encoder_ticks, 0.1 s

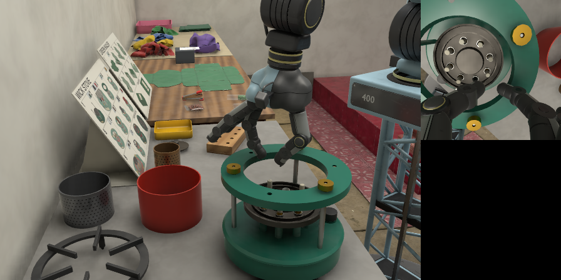R joints 7 14 8 138 -17 26 79, 490 -25 197, 5 -10 -99, 45 -89 11, 19, tips 0 -22 175, 30 118 162, 0 20 178, -30 119 162. Torso joints 507. Base. Camera 966 553 540, -46 -79 -39, -86 51 -3
2125,2211,2134,3620,1852,2343,2948,19,0,-22,175,30,118,162,0,20,178,-30,119,162,507,0,0,2048

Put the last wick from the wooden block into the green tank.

2159,2172,2142,3620,1883,2378,2891,21,0,-23,175,30,124,157,0,21,178,-30,125,158,507,0,0,2048
